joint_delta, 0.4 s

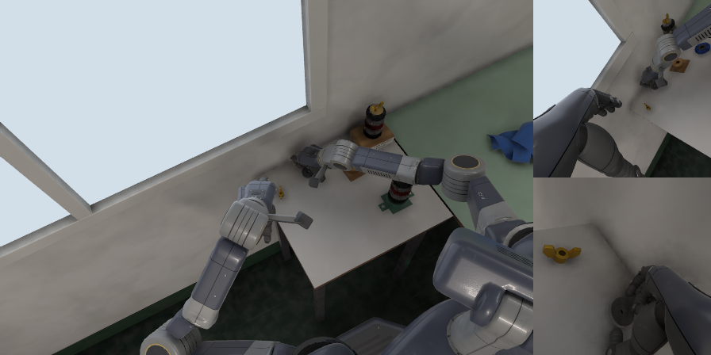R joints 17 62 -87 50 55 -37 18, 660 -59 -1, 2 1 -100, 91 41 2, 32, tips 16 15 108, 15 79 109, 6 44 74, -10 40 66, -21 39 59. L joints 48 82 -51 113 78 -96 27, 442 148 339, 0 0 -100, -87 50 0, 96, tips 15 12 123, 21 -106 124, 4 -106 125, -13 -107 122, -28 -104 102. Torso joints 536. Base. Camera 36 242 1247, 47 -12 -87, -44 -89 -11

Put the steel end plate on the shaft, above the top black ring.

R497496501492502505495488t501508499i501491498m500500500r500500500l500500500 L500500500499500500500500 B500500500
